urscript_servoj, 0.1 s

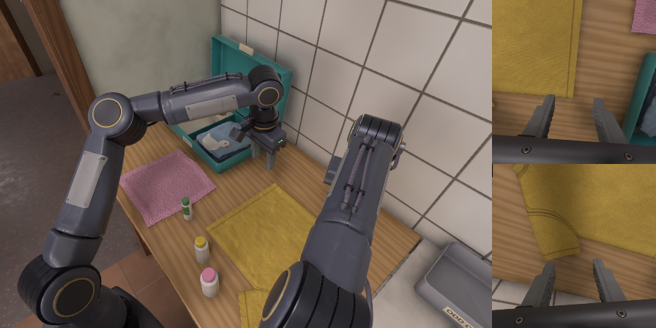R joints -26 53 -6 41 -14 84 -1, 629 -30 152, 16 6 -99, -38 92 0, 45. L joints 17 46 60 62 -58 97 30, 575 191 152, 8 0 -100, 0 100 0, 45. Torso joints 406. Base. Camera 182 -180 670, 47 53 -71, 77 -64 3
servoj([-0.4516, 0.9204, -0.0995, 0.7071, -0.2445, 1.4739, -0.0090]) # right
rq_move(151) # right
servoj([0.2921, 0.7972, 1.0418, 1.0790, -1.0070, 1.6995, 0.5313]) # left
rq_move(150) # left
set_torso([0.406])
set_base([0.000, 0.000, 0.0000])

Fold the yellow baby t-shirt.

servoj([-0.4085, 0.9736, -0.0886, 0.6910, -0.2410, 1.4096, -0.0657]) # right
servoj([0.2645, 0.8624, 1.0036, 1.0548, -1.0367, 1.6440, 0.5340]) # left
